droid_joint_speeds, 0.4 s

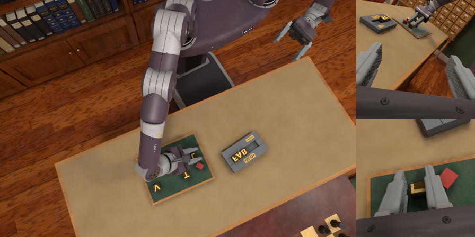R joints 40 52 38 43 -139 -82 -142, 472 -346 43, 10 76 -64, 99 -13 1, 28. L joints 46 -4 85 91 -115 -89 -153, 299 143 152, 36 -93 -8, -87 -36 33, 94. Torso joints 659. Base. Camera 546 -451 959, -24 12 -96, 48 88 -1

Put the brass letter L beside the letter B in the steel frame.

[0.00, 0.03, 0.00, -0.02, 0.00, 0.01, -0.01, 0.70, 0.00, 0.00, 0.00, 0.00, 0.00, 0.00, 0.00, 0.00, 0.000, 0.000, 0.000, 0.000]
